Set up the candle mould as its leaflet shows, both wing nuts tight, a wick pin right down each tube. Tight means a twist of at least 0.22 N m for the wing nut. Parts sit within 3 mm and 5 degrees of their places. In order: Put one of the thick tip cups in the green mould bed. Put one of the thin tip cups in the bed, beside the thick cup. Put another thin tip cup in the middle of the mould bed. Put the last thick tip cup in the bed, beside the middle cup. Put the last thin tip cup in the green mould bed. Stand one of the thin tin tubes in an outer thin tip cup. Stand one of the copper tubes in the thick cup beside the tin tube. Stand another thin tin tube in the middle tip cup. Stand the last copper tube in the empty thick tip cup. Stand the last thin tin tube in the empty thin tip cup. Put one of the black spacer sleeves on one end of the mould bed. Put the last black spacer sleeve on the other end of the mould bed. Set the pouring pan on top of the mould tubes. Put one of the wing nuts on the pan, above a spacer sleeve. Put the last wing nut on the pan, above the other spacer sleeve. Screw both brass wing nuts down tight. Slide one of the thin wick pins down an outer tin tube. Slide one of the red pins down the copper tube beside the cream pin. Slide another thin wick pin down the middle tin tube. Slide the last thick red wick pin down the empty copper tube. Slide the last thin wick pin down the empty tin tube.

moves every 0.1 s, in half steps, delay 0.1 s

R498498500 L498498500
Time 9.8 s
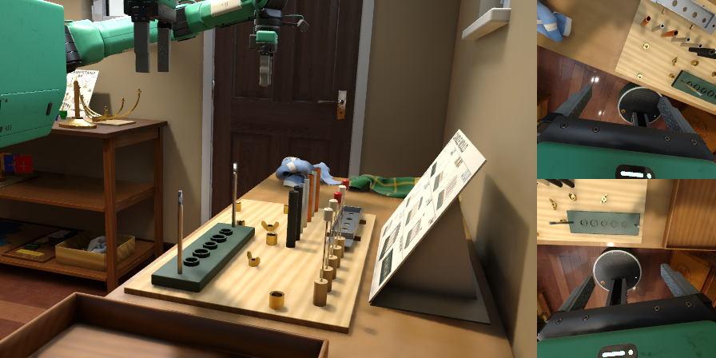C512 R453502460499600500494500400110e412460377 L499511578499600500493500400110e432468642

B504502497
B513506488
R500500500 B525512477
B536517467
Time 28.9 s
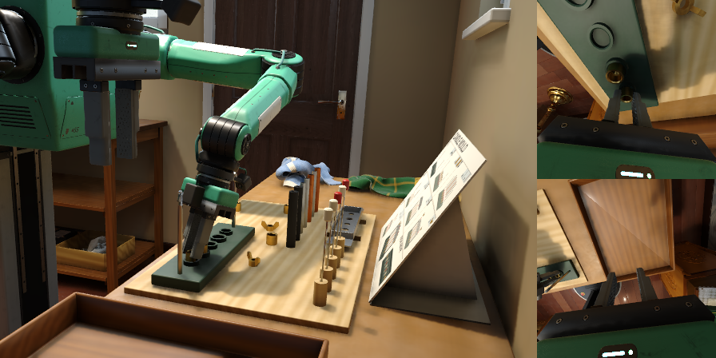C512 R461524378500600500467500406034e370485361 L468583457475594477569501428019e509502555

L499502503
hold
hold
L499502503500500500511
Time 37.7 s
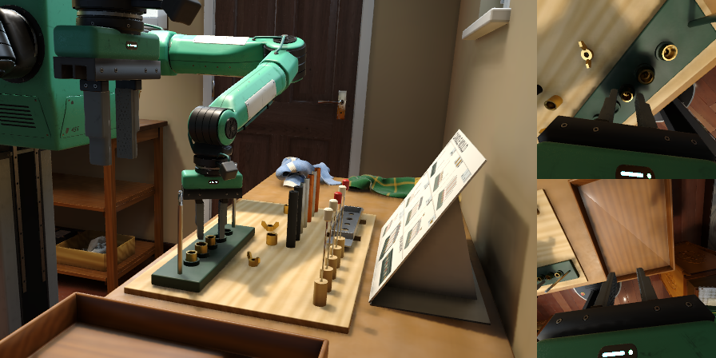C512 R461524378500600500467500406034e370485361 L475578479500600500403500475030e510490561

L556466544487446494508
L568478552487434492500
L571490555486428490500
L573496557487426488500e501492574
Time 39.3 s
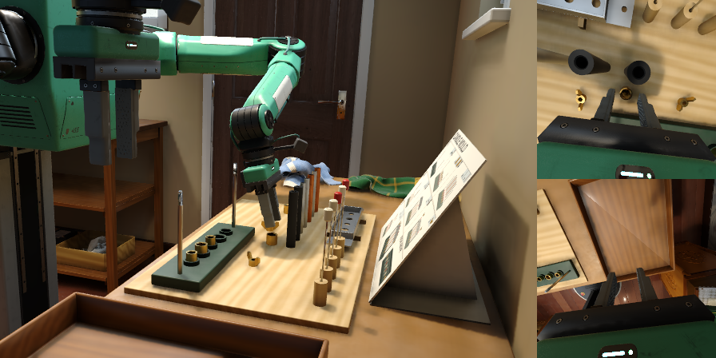C512 R461524378500600500467500406034e370485361 L506583502524597493472500404038e512493589

L498534501
L499522503
L499512503
L499504503
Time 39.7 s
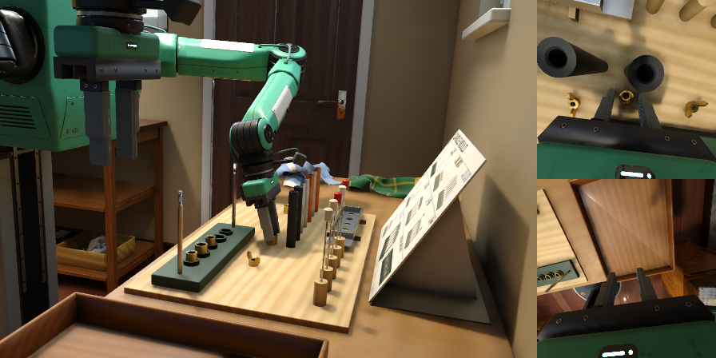C512 R461524378500600500467500406034e370485361 L506588502524597493472500404038e512497589

hold
L499500503500500500462
hold
hold
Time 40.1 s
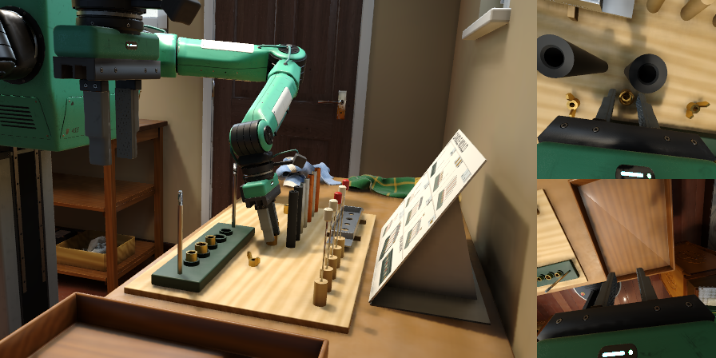C512 R461524378500600500467500406034e370485361 L506589502524597493472500404024e512497588

hold
hold
L498498501
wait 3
L499470503
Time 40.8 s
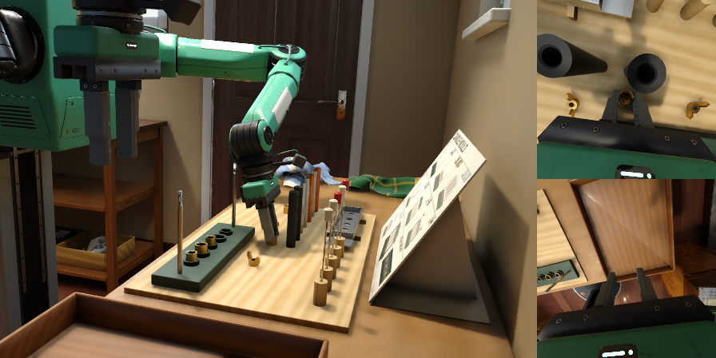C512 R461524378500600500467500406034e370485361 L506589501524597493472500404023e512497588

L497444499
Re506498500 L486436473e502460476
L470444447
L450460433
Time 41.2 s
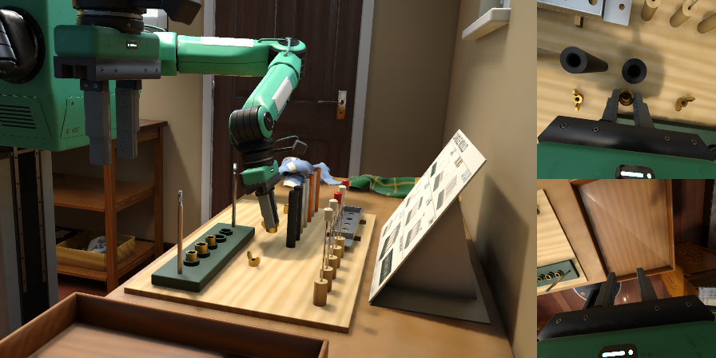C512 R461524378500600500467500406034e370485361 L504578498524597493472500404023e512490584

L429480438
L409496465
L404506494
L419518512
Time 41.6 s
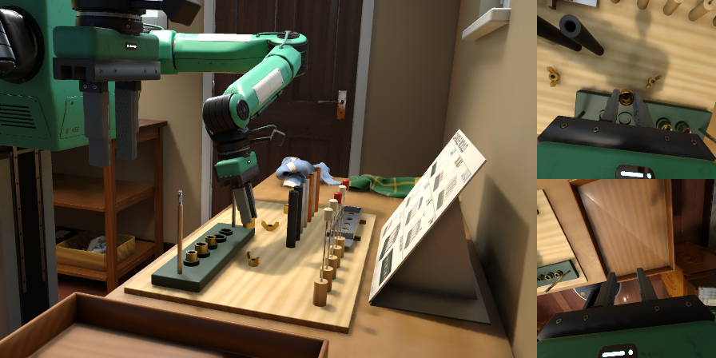C512 R461524378500600500467500406034e370485361 L488575487525597493472501404023e512491570

L445524518
L472516512
L491504505
L497500503
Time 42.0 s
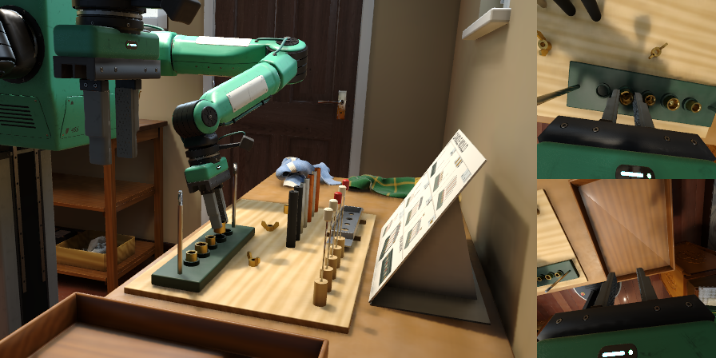C512 R461524378500600500467500406034e370485361 L479579489524597493472500404023e511494568

hold
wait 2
L499504503
L499510503
L498510501
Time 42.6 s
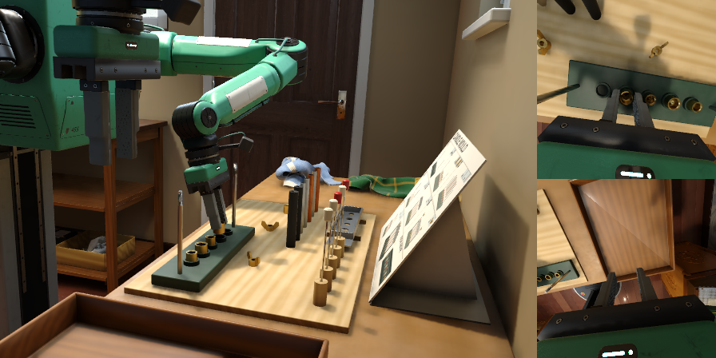C512 R461524378500600500467500406034e370485361 L478580489524597493472500404023e511495567

L501506502
L499504503
L497504503
L497504503
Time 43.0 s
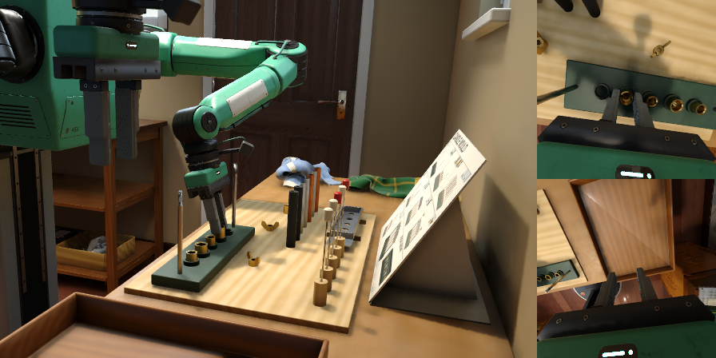C512 R461524378500600500467500406034e370485361 L478582489524597493472500404023e511496567

L498504501
L498504501
L500504500
hold
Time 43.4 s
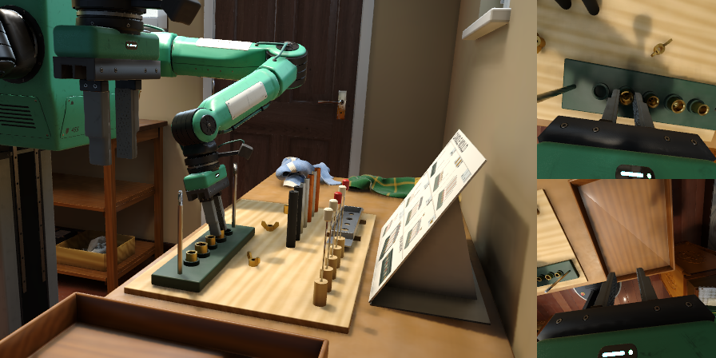C512 R461524378500600500467500406034e370485361 L478583489524597493472500404023e511497567

L499502503
hold
hold
L499502503501500502511
hold
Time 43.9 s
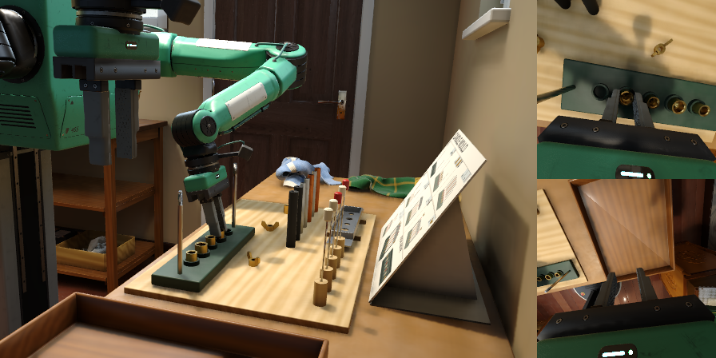C512 R461524378500600500467500406034e370485361 L478583489524597493472500404024e511497567

hold
hold
L499480503
L497448503
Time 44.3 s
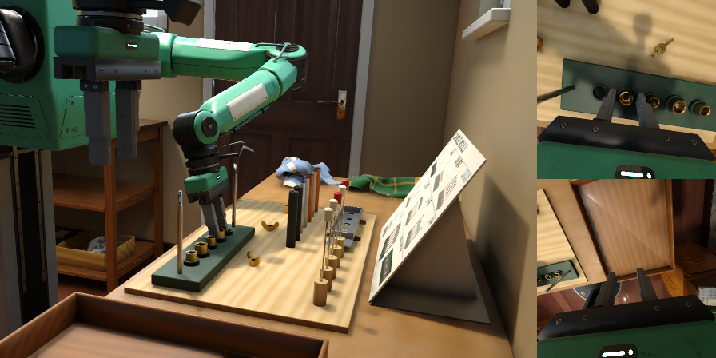C512 R461524378500600500467500406034e370485361 L478582489524597494472501404034e511496567

L501414504
L505388507
L521384522
L545404543e498432577
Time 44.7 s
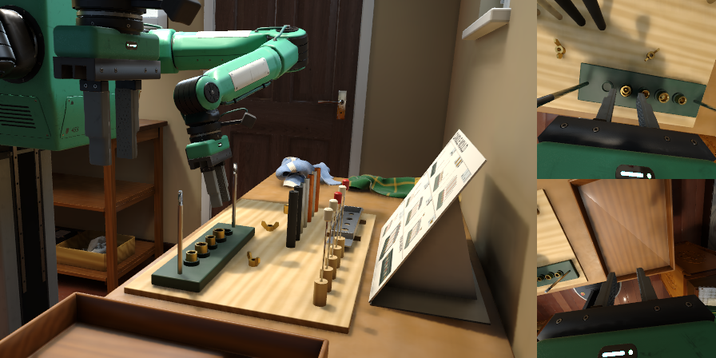C512 R461524378500600500467500406034e370485361 L480561491524597493472500404034e511483573

L569438569
L580472588
L583500600500500500500
L578522604
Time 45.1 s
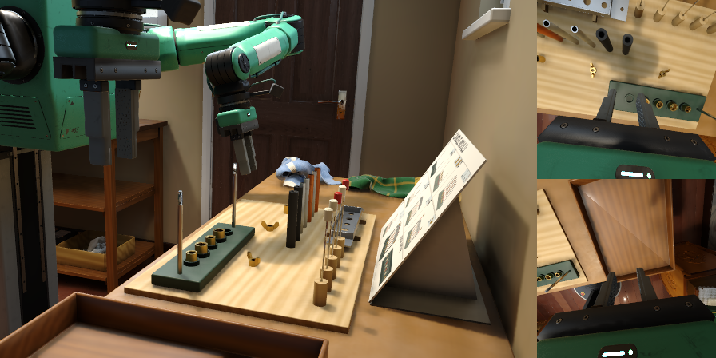C512 R461524378500600500467500406034e371485361 L497554508523597493472500404034e509478598

L568534607e472522623
L559542611e464522613
L549548612e458526613
L540552613e451534607
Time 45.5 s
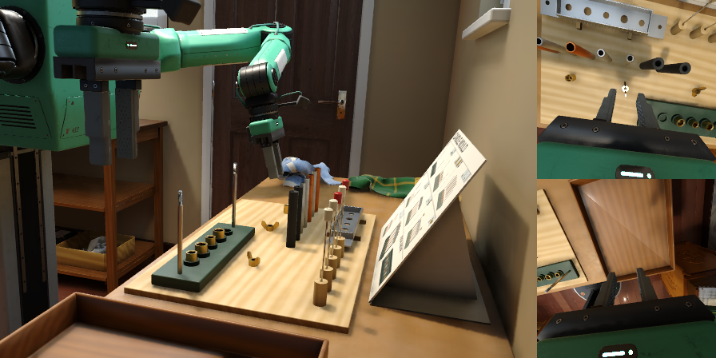C512 R461524378500600500467500406034e370486361 L510563531523597493472500404034e502483624

L534556613e447530600
L527562618e440530594
L517558602e445526577
L509552578e458526553
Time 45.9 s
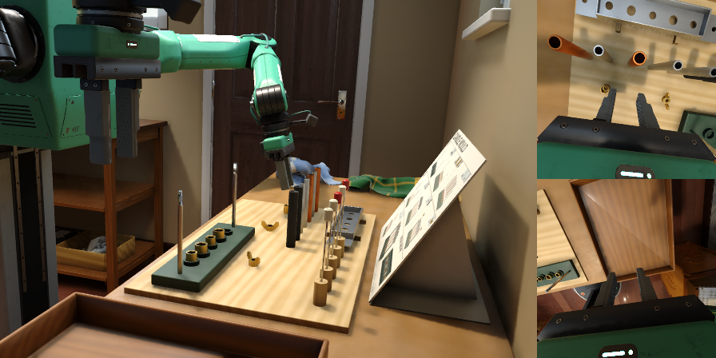C512 R461524378500600500467500406034e370485361 L516575554523597493472500404034e489489644

L506532547e475516530
L503512520e491502512
hold
L497500499499500498500
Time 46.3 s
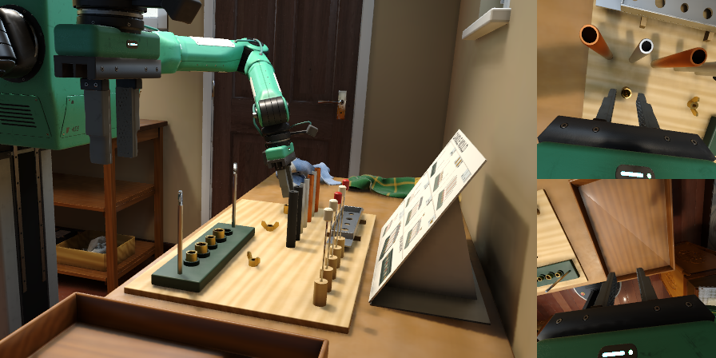C512 R461524378500600500467500406034e370484361 L517580560523597493472500404034e486491649

hold
hold
L498516501
L498534501
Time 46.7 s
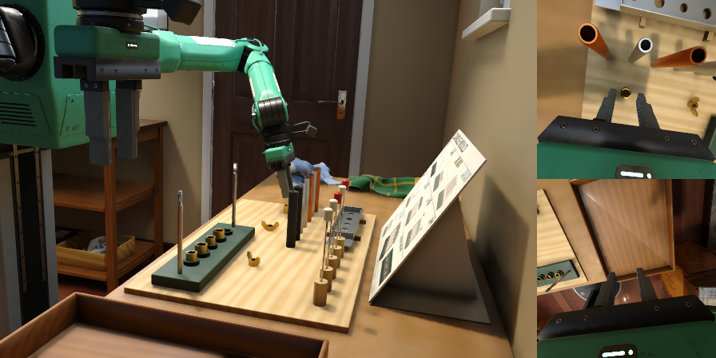C512 R461524378500600500467500406034e370485361 L517581560524597493472500404034e486492648

L498538501
L499530503
L499518503
L498508501
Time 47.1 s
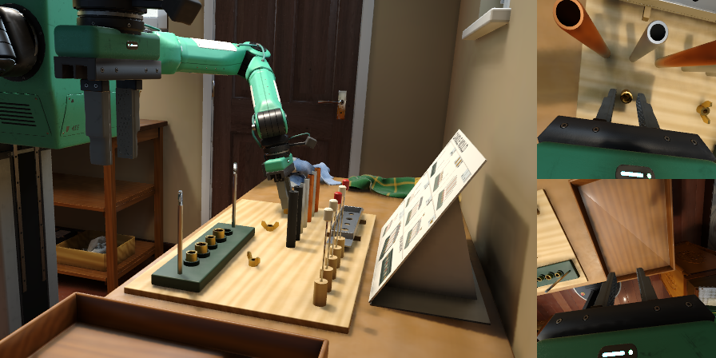C512 R461524378500600500467500406034e370485361 L517588560524597493472500404034e487495647

L498502501
hold
L499498503500498500466
hold
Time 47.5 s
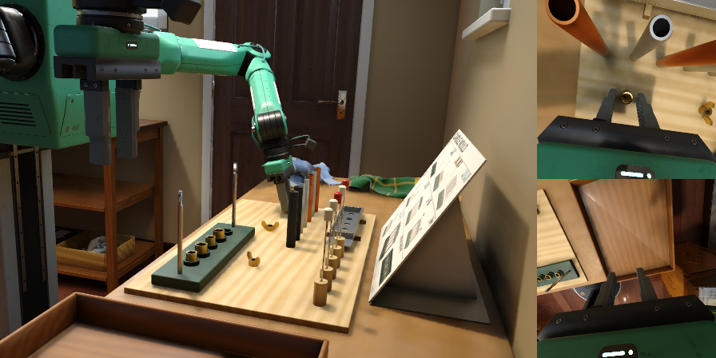C512 R461524378500600500467500406034e370485361 L517588560524597493472500404034e487495647

L498498501
hold
hold
hold
L497466497
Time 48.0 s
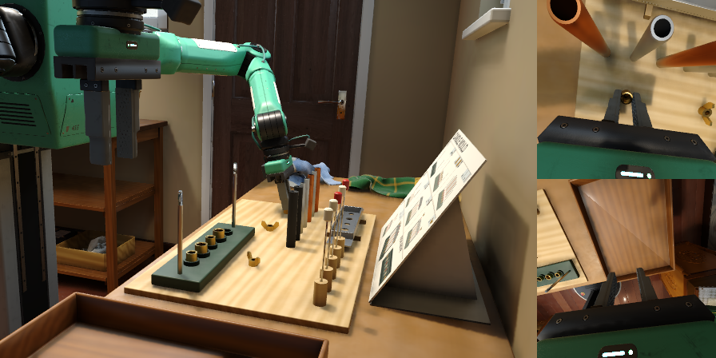C512 R461524378500600500467500406034e370485361 L517588560524597493473500404019e487495647

L493432492500496500500
Re504500501 L484402478500488500500e504460494
L476388462500480500500e516456479
L468388446502474499500e533450456
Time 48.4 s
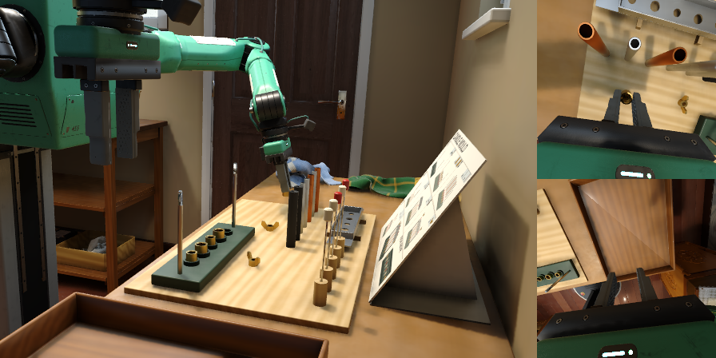C512 R461524378500600500467500406034e370485361 L514570555525597495480500402019e488488646

L459394434500468500500
L453406421500460500500
L446418415500456500500
L444430409500454500500e555448376
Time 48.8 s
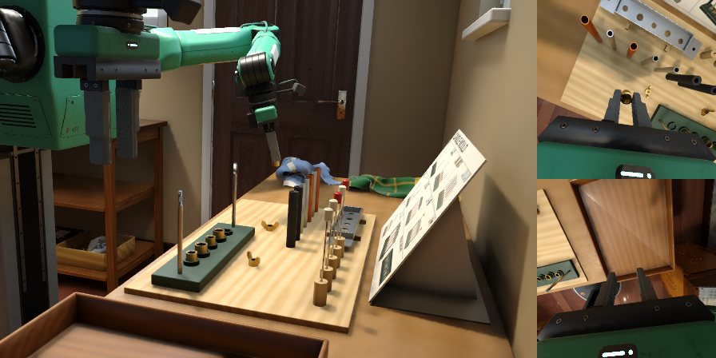C512 R461524378500600500467500406034e370485361 L505550539526597503509500400019e499477629

L442442402500452500500e551450363
L438458397500450500500e543458353
L435476396498448501500
L436504398498446501500
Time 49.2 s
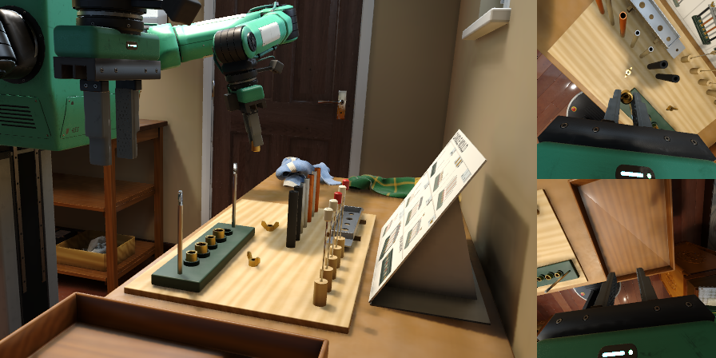C512 R461524378500600500467500406034e370485361 L492540517523597512544501410019e508468597

L441534406498450501500
L453572428498462501500
L469602454498476501500e508558416
L487620481498488501500
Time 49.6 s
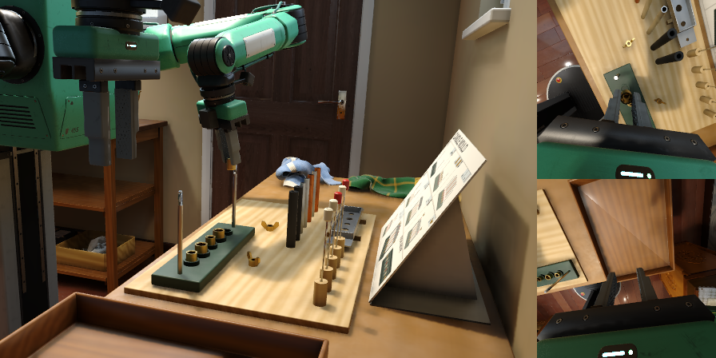C512 R461524378500600500467500406034e370485361 L482554501518596519568501427019e510476572

L497622497
L499608504
L501580504499500498500
L501542502
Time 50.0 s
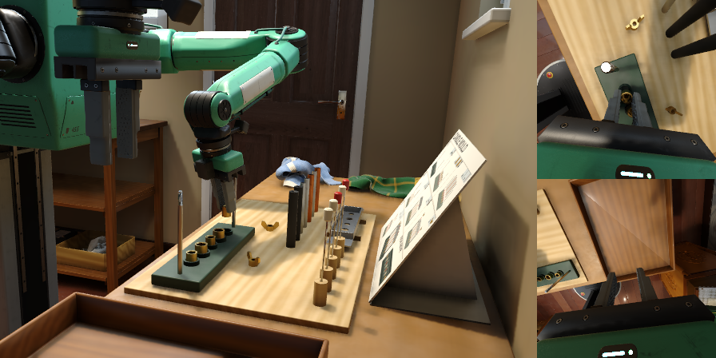C512 R461524378500600500467500406034e370485361 L482577500518597519570501428019e511490567

L499514503
hold
hold
L499504504498500501500
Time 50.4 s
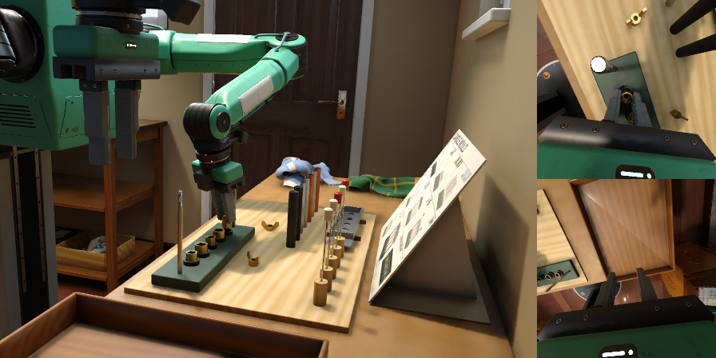C512 R461524378500600500467500406034e370485361 L481579500518597519569501428019e511491567

L499510504
L499510503498500501500
L499506503
L499504504
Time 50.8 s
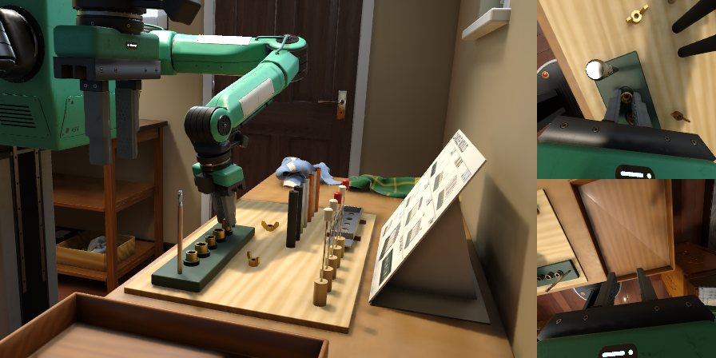C512 R461524378500600500467500406034e370485361 L481581500518597517569500428019e511492568

L498504505
L497504503
L496506501
L498506501
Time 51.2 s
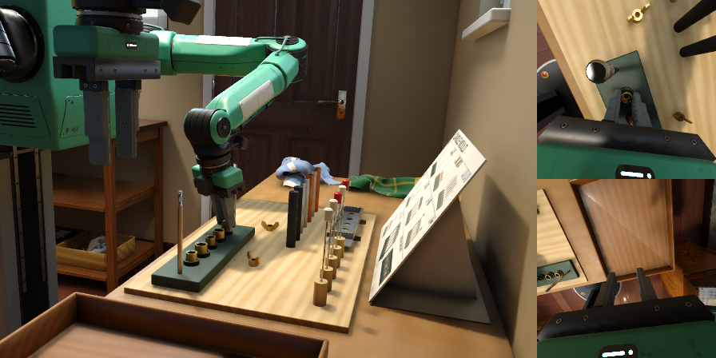C512 R461524378500600500467500406034e370485361 L481582500518597517569500428019e511493567

L500504500
L500504500
L499502503
hold
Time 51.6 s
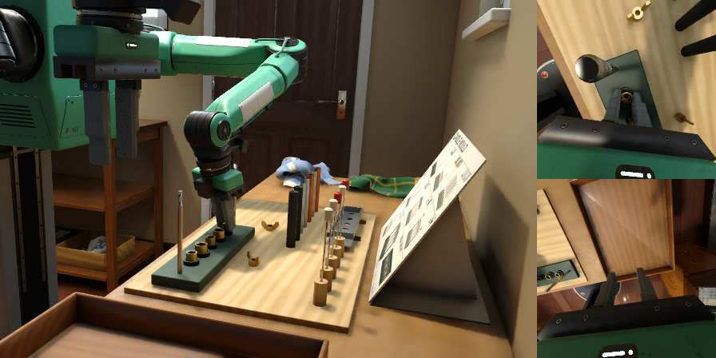C512 R461524378500600500467500406034e370485361 L481583500518597518570500428019e511494567

hold
L499502503500500500511
hold
hold
hold
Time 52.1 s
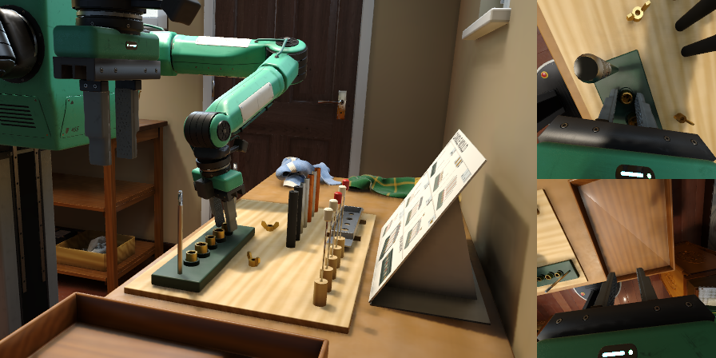C512 R461524378500600500467500406034e370485361 L481583500518597518570500428030e511494567

L499482503
L499452503
L513426500499508503500
L535416498497520503500
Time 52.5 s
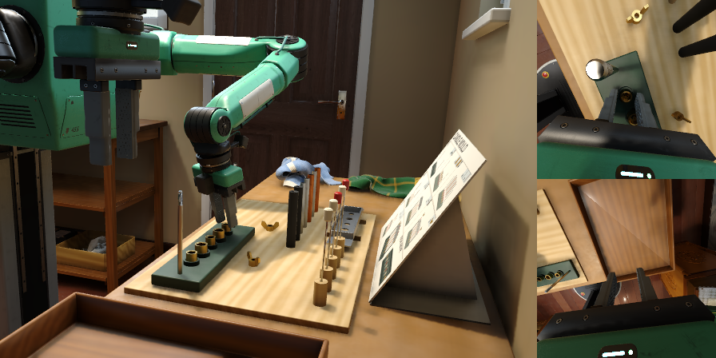C512 R461524378500600500467500406034e370485361 L482577500518597518569500428030e512489569

L566420500494536506497
L594432507491556512500
L609446520493568515500
L605460539495572517500e493488598
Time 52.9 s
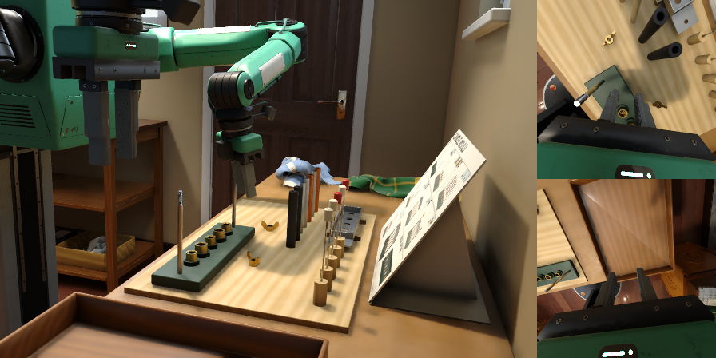C512 R461524378500600500467500406034e370485361 L498561500515599507543500410027e511481586

L596470559495574517500e488498596
L585480578498574518500e483504602
L568494582499566515500
L545510571501550510500
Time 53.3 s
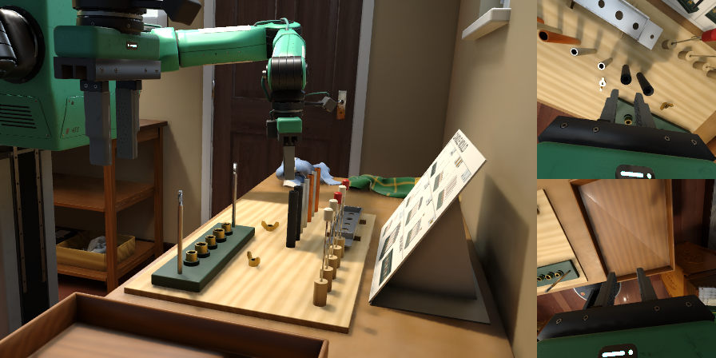C512 R461524378500600500467500406034e370485361 L518556513504600500491500400027e508481607

L524516549502530506500
L509508520501512502500
hold
L496498501
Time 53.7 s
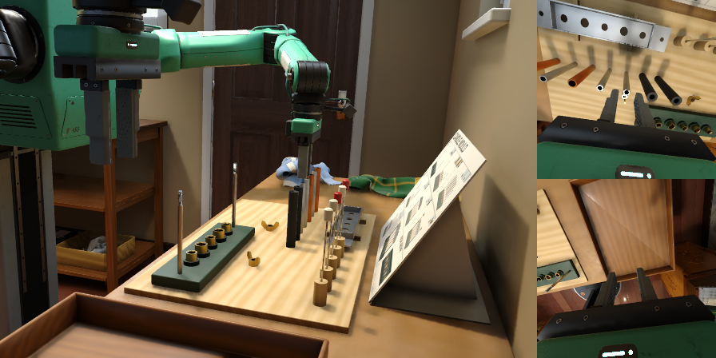C512 R461524378500600500467500406034e370485361 L523559521499600499472499404027e507483612

L497498503502500499500
hold
hold
L499520503
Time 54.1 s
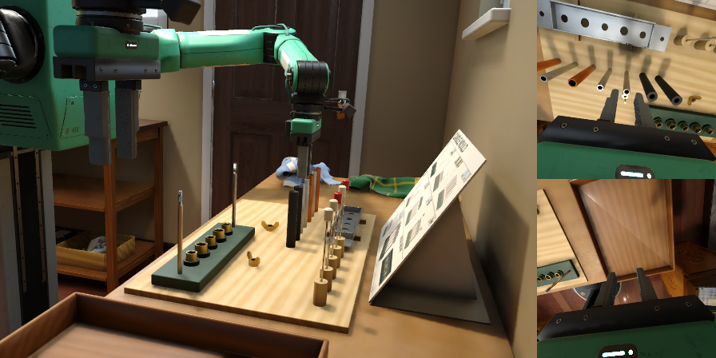C512 R461524378500600500467500406034e370485361 L523558521500600500472500404027e507483611

L499538503
L499540503
L498530501
L498520501
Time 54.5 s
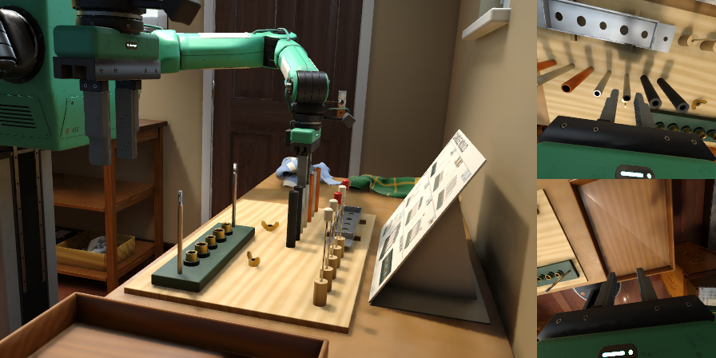C512 R461524378500600500467500406034e370485361 L523565521499600500472500404027e508487611

L499510503
hold
hold
L499498503500500500473
